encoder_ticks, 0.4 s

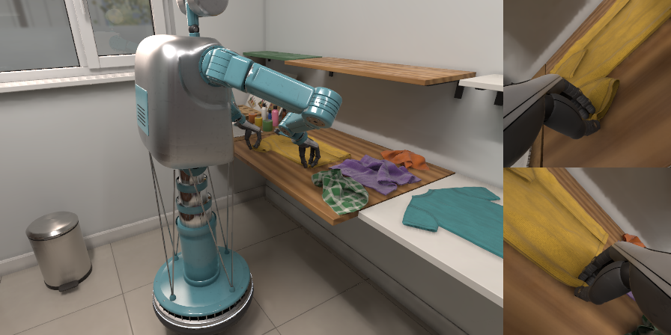R joints 71 48 -107 117 14 -66 96, 441 -188 796, 2 0 -100, 100 0 2, 10, tips 15 34 125, 21 59 126, 4 60 125. L joints 77 33 -124 127 11 -84 117, 358 121 795, 2 0 -100, -100 0 -2, 13, tips 15 -33 124, 21 -61 125, 4 -60 125. Torso joints 314. Base. Camera -349 -1116 1328, 45 79 -41, 87 -50 -2
2858,2594,829,3380,2207,1301,3139,10,15,34,125,21,59,126,4,60,125,2927,2419,640,3496,2172,1097,3382,13,15,-33,124,21,-61,125,4,-60,125,314,0,0,2048

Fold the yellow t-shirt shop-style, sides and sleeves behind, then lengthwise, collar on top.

2859,2589,831,3367,2216,1309,3132,0,15,44,124,21,49,125,4,52,125,2928,2418,644,3483,2178,1107,3376,2,15,-39,124,21,-56,125,4,-54,125,313,0,0,2048
